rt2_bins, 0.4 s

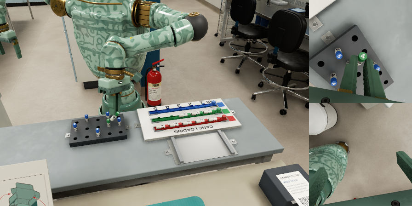R 320 -431 966, 0 0 -100, 0 -100 0, 110. L 517 299 953, 29 6 -96, 94 -20 27, 11. Base. Camera 1077 692 1457, -75 -32 -57, -39 92 0

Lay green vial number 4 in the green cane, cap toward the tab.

0 128 128 128 128 128 128 0 91 172 128 81 137 164 255 128 128 128
